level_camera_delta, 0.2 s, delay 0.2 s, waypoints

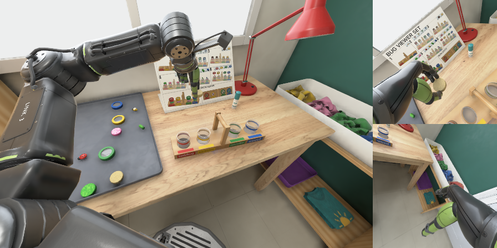R 498 274 -76, 0 100 0, 47 0 88, 96, tips 15 -12 123, 21 106 124, 4 106 125, -13 107 122, -28 104 102. L 32 259 433, 18 98 0, -2 1 -100, 31, tips 14 -21 124, 24 -69 125, 6 -66 125, -10 -43 56, -22 -42 51. Base. Head 20 45. Camera 1193, 0 71 71, 100 0 0

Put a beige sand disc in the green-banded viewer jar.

R500500500500499500500t500500500i500500500r500500500 L563504480500525499486t502489498i499507499m500504499r500500500l500500500 B500500500
